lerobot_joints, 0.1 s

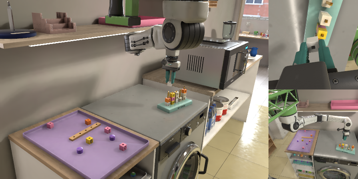R joints 17 75 90 68 -77 -85 -9, 656 -469 170, -1 0 -100, -97 -24 0, 23. Torso joints 579. Base. Camera -82 704 624, 62 -70 -35, -75 -67 3
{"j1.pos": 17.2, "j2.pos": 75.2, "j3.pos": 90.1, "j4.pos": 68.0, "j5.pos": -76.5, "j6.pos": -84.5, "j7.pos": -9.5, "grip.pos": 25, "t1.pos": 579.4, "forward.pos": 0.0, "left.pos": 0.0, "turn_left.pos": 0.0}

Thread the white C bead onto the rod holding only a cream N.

{"j1.pos": 23.7, "j2.pos": 75.6, "j3.pos": 89.4, "j4.pos": 62.1, "j5.pos": -76.7, "j6.pos": -84.0, "j7.pos": -0.1, "grip.pos": 15, "t1.pos": 579.2, "forward.pos": 0.0, "left.pos": 0.2, "turn_left.pos": 0.0}
